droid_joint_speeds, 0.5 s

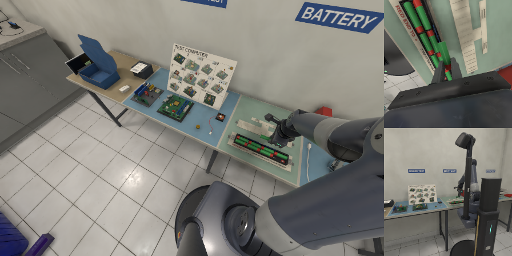R joints -7 24 107 0 35 -89, 462 48 907, 23 3 -97, 97 10 24, 17. Torso joints 469. Base. Head 36 58. Camera -3 194 1480, 43 31 -85, 59 -81 0

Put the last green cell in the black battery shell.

[0.00, 0.00, 0.00, 0.00, 0.00, 0.00, 0.89, 0.000, 0.019, -0.166, -0.001, 0.00, 0.00]
